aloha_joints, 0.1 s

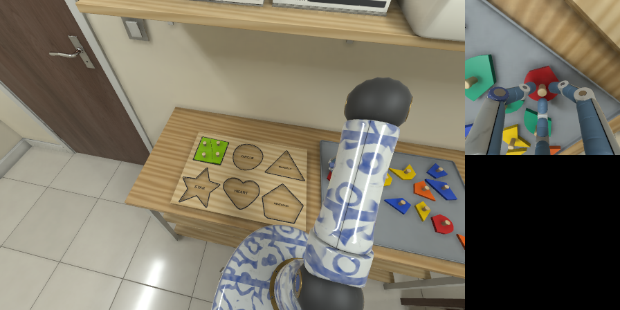R joints 2 48 -26 100 31 40 -49, 504 -172 796, -1 1 -100, 100 7 -1, 25, tips 0 -21 146, 17 10 146, -18 11 146. Torso joints 513. Base. Camera 11 165 1527, 56 11 -82, 20 -98 0
[0.029, 0.829, -0.460, 1.750, 0.537, 0.702, -0.849, 0.18, 0.000, -0.021, 0.146, 0.017, 0.010, 0.146, -0.018, 0.011, 0.146, 0.513, 0.000, 0.000, 0.000]

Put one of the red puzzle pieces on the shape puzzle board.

[0.038, 0.846, -0.449, 1.747, 0.545, 0.684, -0.856, 0.12, 0.000, -0.017, 0.147, 0.014, 0.009, 0.146, -0.014, 0.009, 0.146, 0.513, 0.000, 0.000, 0.000]
